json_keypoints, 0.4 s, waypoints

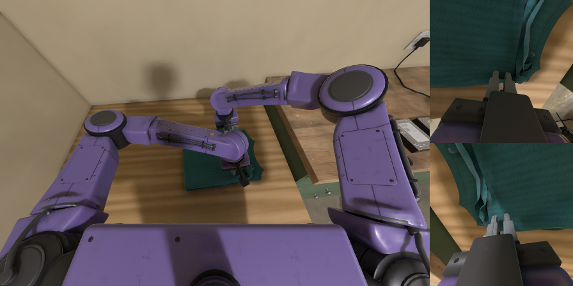R 527 -66 56, 2 -20 -98, -12 97 -20, 14. L 336 -88 54, 2 -20 -98, 10 -98 20, 14. Base. Head 0 58. Camera 119 1 610, 53 0 -85, 0 -100 0
{"right": {"points": [524.7, -42.2, 173.8, 529.0, -82.4, 59.6, 524.9, -49.1, 52.8]}, "left": {"points": [332.9, -64.9, 171.5, 337.5, -104.9, 57.1, 334.1, -71.9, 50.5]}, "base": [0.0, 0.0, 0.000], "head": [0.001, 1.011]}

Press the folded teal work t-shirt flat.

{"right": {"points": [524.2, -40.2, 154.2, 529.0, -81.4, 40.4, 525.3, -48.1, 33.3]}, "left": {"points": [332.0, -61.9, 151.4, 336.9, -103.1, 37.6, 333.0, -70.3, 30.5]}}
